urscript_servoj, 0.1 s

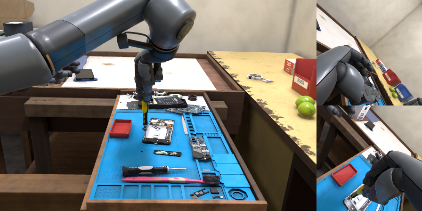R joints 62 28 -19 59 79 -90 -56, 696 -133 127, 1 8 -100, 13 99 8, 4, tips 16 35 123, 24 56 125, 6 54 125, -14 43 56. L joints 121 15 -127 114 -145 100 60, 549 23 159, 89 -45 -2, -45 -89 -5, 43, tips 17 -17 124, 26 -76 125, 6 -76 125, -13 -40 67. Torso joints 496. Camera 451 -746 353, 39 85 -36, 91 -40 3
servoj([1.0793, 0.4953, -0.3341, 1.0283, 1.3839, -1.5758, -0.9770]) # right
rq_move(245) # right
set_thumb([0.016, 0.035, 0.123]) # right
set_index([0.024, 0.056, 0.125]) # right
set_middle([0.006, 0.054, 0.125]) # right
set_ring([-0.014, 0.043, 0.056]) # right
servoj([2.1183, 0.2545, -2.2148, 1.9900, -2.5334, 1.7502, 1.0442]) # left
rq_move(141) # left
set_thumb([0.017, -0.017, 0.124]) # left
set_index([0.026, -0.076, 0.125]) # left
set_middle([0.006, -0.076, 0.125]) # left
set_ring([-0.013, -0.040, 0.067]) # left
set_torso([0.496])

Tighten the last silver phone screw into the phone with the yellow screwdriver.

servoj([1.0769, 0.4939, -0.3347, 1.0244, 1.3828, -1.5725, -0.9818]) # right
rq_move(255) # right
set_thumb([0.018, 0.046, 0.120]) # right
set_index([0.024, 0.050, 0.122]) # right
set_middle([0.006, 0.049, 0.122]) # right
set_ring([-0.013, -0.040, 0.066]) # left
